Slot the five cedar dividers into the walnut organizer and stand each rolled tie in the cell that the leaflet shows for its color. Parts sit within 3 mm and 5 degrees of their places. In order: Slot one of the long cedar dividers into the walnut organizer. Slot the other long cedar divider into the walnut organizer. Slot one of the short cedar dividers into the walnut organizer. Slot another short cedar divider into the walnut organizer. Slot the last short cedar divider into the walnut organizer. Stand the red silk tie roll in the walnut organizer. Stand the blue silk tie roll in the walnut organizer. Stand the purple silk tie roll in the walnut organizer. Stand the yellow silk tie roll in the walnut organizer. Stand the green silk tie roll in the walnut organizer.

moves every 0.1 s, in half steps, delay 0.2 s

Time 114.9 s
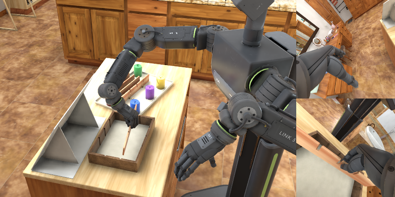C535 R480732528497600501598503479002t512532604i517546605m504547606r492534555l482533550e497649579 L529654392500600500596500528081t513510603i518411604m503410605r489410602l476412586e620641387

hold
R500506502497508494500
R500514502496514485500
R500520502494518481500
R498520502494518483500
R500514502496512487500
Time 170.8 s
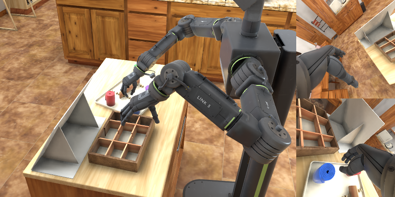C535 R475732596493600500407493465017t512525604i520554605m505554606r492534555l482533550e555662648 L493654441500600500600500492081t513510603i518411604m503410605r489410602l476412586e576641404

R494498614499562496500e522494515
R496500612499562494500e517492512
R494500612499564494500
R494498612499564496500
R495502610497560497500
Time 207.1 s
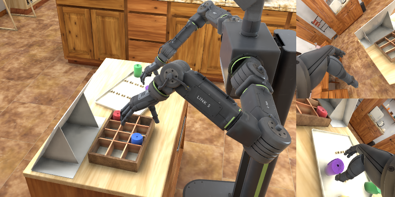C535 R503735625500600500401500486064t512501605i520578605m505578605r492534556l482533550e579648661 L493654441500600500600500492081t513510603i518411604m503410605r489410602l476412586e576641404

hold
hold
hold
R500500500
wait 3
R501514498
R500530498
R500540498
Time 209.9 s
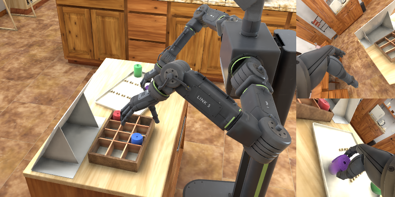C535 R503745625500600500401500486051t512507605i520571605m505571605r492534555l482533550e574653659 L493654441500600500600500492081t513510603i518411604m503410605r489410602l476412586e576641404

Rt502530494i499487499m500487497l501500498
Rt503534491i499483498m500484496r500500497
R502494500t502529493i499484498m500485497l501500498
R502474500t502525494r500500498l501500498
R502448500t501518497i499489498m499490498r500500498
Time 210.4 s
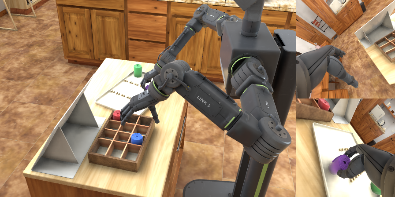C535 R503745625500600500401500486042t513514604i520568606m506568605r491534553l482533548e574652659 L493654441500600500600500492081t513510603i518411604m503410605r489410602l476412586e576641404

R500418500t501512498i499493499m499494499r500500498l500500498
R501398496t501508499i500495499m499496499r500500498
R499398469t501505500i500497500m500498500r500500498l500500498
R497412435t501503500i500498500m500499500r500501498l500501499e497476503
R493442393t500503500i500499500r500501499e450488489
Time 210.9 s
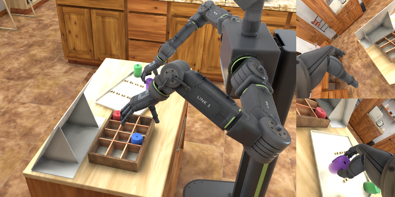C535 R502729624500600500401500487041t513512604i520567605m505566605r492533550l482533545e581647661 L493654441500600500600500492081t513510603i518411604m503410605r489410602l476412586e576641404

R488470361t500502500i500499500m500499500r500502501l500501501e411498478
R487490339t500502500i500499500m500499500r500501502l500500502e375506460
R486496329r500500502
R486498327t500506500i500497500
R488498328t500510499i500495500m500496499r500500499
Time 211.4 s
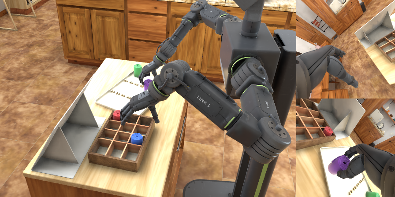C535 R500722596501600500401501486045t513510605i520568605m505568605r492535551l482534546e562646656 L493654441500600500600500492081t513510603i518411604m503410605r489410602l476412586e576641404

R488498334t500512499m500495499r500501498l500501498e369528397
R490502344t501512498i499494499e384530390
R492516368t501511499r500500498e408532398
R495530399t501509499i499495499r500501498l500500499e434536411
R497536437t500507499i500496500m500496499
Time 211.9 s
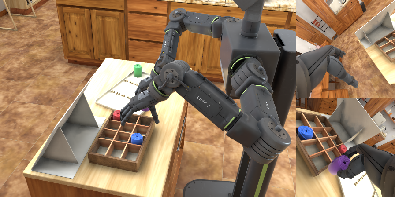C535 R496723562501600500401501486043t513512605i520567605m505568605r492535549l482535544e536653635 L493654441500600500600500492081t513510603i518411604m503410605r489410602l476412586e576641404

R501534469t500506499m500497499r499500500l501500500
R502522491t500505500i500497500r500499501l501500501
R502512500r500499502
Rm500498500l500499501
Rt501507499
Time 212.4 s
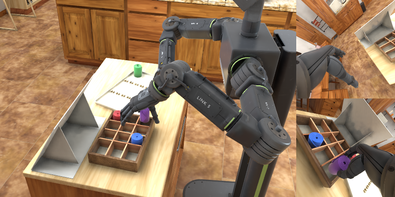C535 R496729554500600500401500486044t512511605i520567605m505567605r492535549l482535544e531658627 L493654441500600500600500492081t513510603i518411604m503410605r489410602l476412586e576641404

Rt501510499i499496500m500496500
R502498501500500502500t501511498i499495499m500495499r500501499l500501499
Rt500509499r500501498
Rt500508499m500496499
Rt500507500i500496500
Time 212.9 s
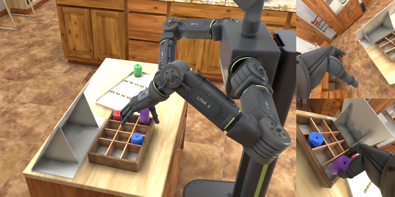C535 R496729554500600500401500486043t513511604i520567605m505567605r492536549l482535544e531658627 L493654441500600500600500492081t513510603i518411604m503410605r489410602l476412586e576641404

Rt500506500i500497500r500500501
Rm500497500l501500501
Rr500499501
R503498503m500498500r500499501
Rl500499501
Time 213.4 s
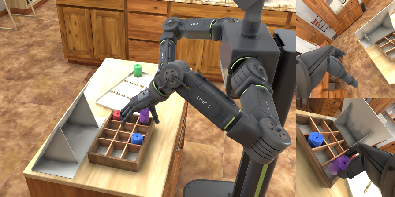C535 R496729554500600500401500486044t513511605i520567605m505567605r492536549l482535545e531658627 L493654441500600500600500492081t513510603i518411604m503410605r489410602l476412586e576641404

Rt500506499
hold
hold
R500520502t501507499m500497499
R499542502t501508500
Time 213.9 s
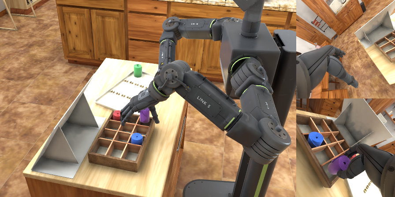C535 R496729554500600500401500486044t512511604i520567605m505567606r492535550l482534545e531658628 L493654441500600500600500492081t513510603i518411604m503410605r489410602l476412586e576641404

R499560502l500500499
R500566500e501534485
R502558501t500508499i500496500m500496499r500501499l500501499
R502542501
R502524501
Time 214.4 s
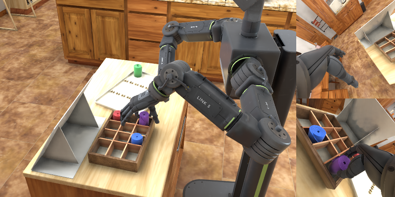C535 R495740554500600500401500486044t513511605i520568605m505567605r492535549l482534545e532664625 L493654441500600500600500492081t513510603i518411604m503410605r489410602l476412586e576641404

R502510501
hold
hold
hold
Rt500505500i499498500m500498500
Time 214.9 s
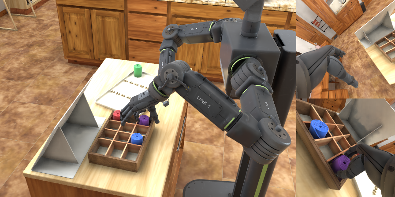C535 R495743554500600500401500486044t513511605i520568606m506568605r492536549l482535544e532666625 L493654441500600500600500492081t513510603i518411604m503410605r489410602l476412586e576641404

Rt500502500i500499500m500499500
Rt500499500i500501500m500501500
Rt500499500i500501500m500501500
Rt500498500i500502500m500502500
Rt500498500i500503500m500502500
Rt500495500i500506500m500505500r500500501l500500501
Rt500493500i500508500m500508500r500500502l500500502
Rr500500503l501498504
Rr500498504l501499503
R502496501l500500501
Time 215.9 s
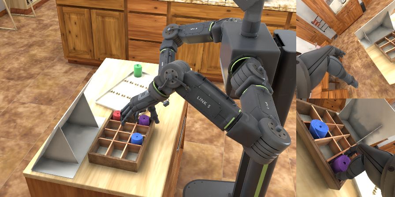C535 R495743554500600500401500486060t512503605i520576606m506576605r492536550l482534546e532666625 L493654441500600500600500492081t513510603i518411604m503410605r489410602l476412586e576641404

R502476501r500499503l500500501
R504452507500502500500
R511438537500510500500l500500501e511460537
R517440574500520500500l500500501e531458561
R529460612500530500500e557468583
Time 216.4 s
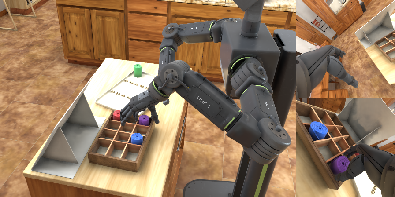C535 R496739555500600500401500487064t512501605i520578606m506578605r492534555l482533549e533663627 L493654441500600500600500492081t513510603i518411604m503410605r489410602l476412586e576641404

R535480642500534500500e581474598
R539492657500532500500e598474600
R541498663500528500500e614470600
R541500665500520500500e629468593
R541500665500514498500e636464581
